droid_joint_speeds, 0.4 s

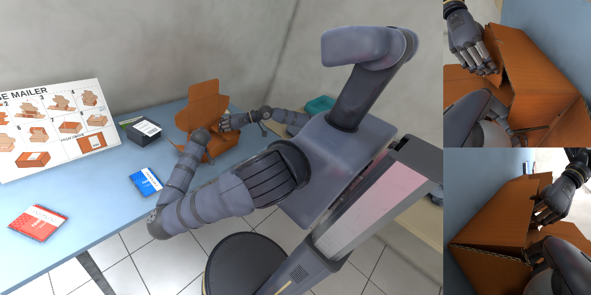R joints 33 51 -50 111 67 -32 -71, 549 -126 65, 75 13 -65, -11 99 8, 47, tips 18 20 125, 17 87 125, 3 77 125, -13 72 122, -27 75 109. L joints 29 33 -47 116 30 -57 -37, 532 68 53, 65 11 -75, -17 99 0, 0, tips 15 -39 124, 21 -51 125, 4 -52 125, -13 -53 122, -28 -50 109. Torso joints 668. Base. Camera -71 521 703, 52 -55 -65, -62 -77 15

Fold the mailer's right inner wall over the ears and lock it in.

[0.00, 0.00, 0.00, 0.00, 0.00, 0.00, 0.00, 0.66, 0.005, -0.012, 0.003, -0.005, 0.013, 0.000, -0.001, 0.005, 0.001, 0.000, 0.000, 0.000, 0.000, 0.000, 0.000, -0.01, 0.00, 0.00, 0.00, 0.01, -0.01, 0.01, 1.00, 0.000, 0.000, 0.000, 0.000, 0.000, 0.000, 0.000, 0.000, 0.000, 0.000, 0.000, 0.000, 0.000, 0.000, 0.000, 0.000, 0.000, 0.000, 0.000]
